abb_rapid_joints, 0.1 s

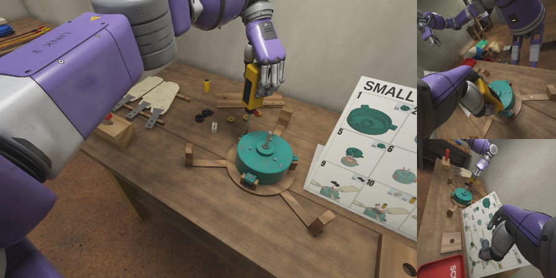R joints 102 75 -43 99 108 -89 -26, 463 -332 321, 0 0 -100, 61 79 0, 16, tips 17 25 106, 17 69 108, 6 44 74, -10 40 66. L joints 121 23 -88 36 125 -107 -102, 577 173 221, -3 1 -100, 55 84 -1, 36, tips 15 -20 125, 21 -71 126, 4 -71 125, -12 -66 122. Torso joints 410. Base. Head 32 47. Camera 161 42 490, 58 37 -73, 53 -85 0
T_ROB_R: MoveAbsJ [101.7,74.9,-43.0,98.6,108.1,-88.5,-25.6], vmax, fine, tool0;
T_ROB_R: g_MoveTo 15.8;
T_ROB_R: Set_thumb [16.7,25.3,106.2];
T_ROB_R: Set_index [17.3,68.7,107.9];
T_ROB_R: Set_middle [6.3,43.5,74.0];
T_ROB_R: Set_ring [-9.9,40.5,66.0];
T_ROB_L: MoveAbsJ [121.5,23.0,-88.2,36.3,125.3,-107.3,-102.1], vmax, fine, tool0;
T_ROB_L: g_MoveTo 36.3;
T_ROB_L: Set_thumb [15.4,-19.7,124.7];
T_ROB_L: Set_index [21.3,-70.9,125.7];
T_ROB_L: Set_middle [3.6,-71.1,125.4];
T_ROB_L: Set_ring [-12.0,-66.4,121.8];
Set_torso [410.2];
Set_base [0.0,0.0,0.0];
Set_head [32.3,47.0];

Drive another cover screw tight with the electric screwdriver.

T_ROB_R: MoveAbsJ [101.7,74.9,-43.0,98.5,108.1,-88.5,-25.6], vmax, fine, tool0;
T_ROB_R: g_MoveTo 16.1;
T_ROB_R: Set_thumb [16.6,25.3,106.1];
T_ROB_R: Set_index [17.3,68.6,107.9];
T_ROB_R: Set_middle [6.3,43.1,73.6];
T_ROB_R: Set_ring [-9.9,40.5,66.1];
T_ROB_L: MoveAbsJ [121.5,22.2,-88.4,35.3,125.0,-108.1,-102.7], vmax, fine, tool0;
T_ROB_L: g_MoveTo 21.2;
T_ROB_L: Set_thumb [16.4,-46.6,117.7];
T_ROB_L: Set_index [20.3,-54.9,121.7];
T_ROB_L: Set_middle [4.1,-62.3,122.5];
T_ROB_L: Set_ring [-11.0,-64.4,121.5];
Set_base [0.2,0.1,0.0];
